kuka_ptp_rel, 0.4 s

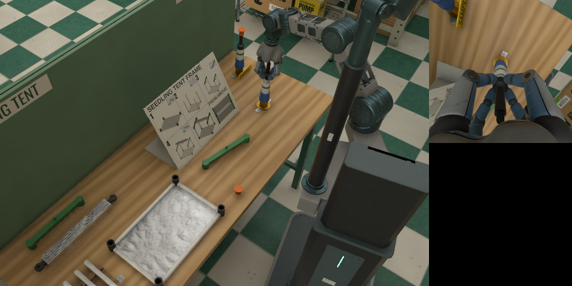R joints -26 -40 35 78 0 67 -168, 391 495 191, 0 0 -100, -57 -82 0, 25, tips 0 -23 157, 22 0 157, 0 22 158, -23 0 157. Torso joints 588. Base. Camera -911 156 1336, 58 26 -77, 41 -91 0

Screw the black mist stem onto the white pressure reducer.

PTP_REL {A1 0.49, A2 -0.59, A3 0.74, A4 0.80, A5 -0.06, A6 -1.49, A7 -1.98}
GRIP(11.0)
